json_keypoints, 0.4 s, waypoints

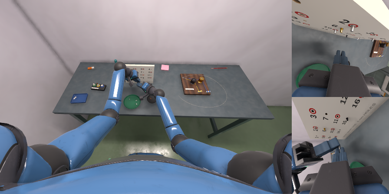R 655 74 99, 66 66 -36, -1 -47 -88, 4. L 689 80 110, 29 -45 -85, 0 -88 47, 4. Camera 101 2 759, 55 2 -83, 3 -100 0
{"right": {"points": [576.2, -5.0, 141.8, 655.3, 80.0, 109.3, 655.2, 68.9, 88.4]}, "left": {"points": [653.8, 133.5, 211.2, 688.7, 69.4, 115.2, 688.8, 90.3, 104.2]}}

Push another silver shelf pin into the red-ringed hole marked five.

{"right": {"points": [576.4, -5.0, 142.5, 655.6, 79.2, 108.9, 655.5, 69.8, 91.2]}, "left": {"points": [653.4, 133.1, 210.3, 688.3, 62.0, 118.1, 688.8, 96.2, 100.0]}}
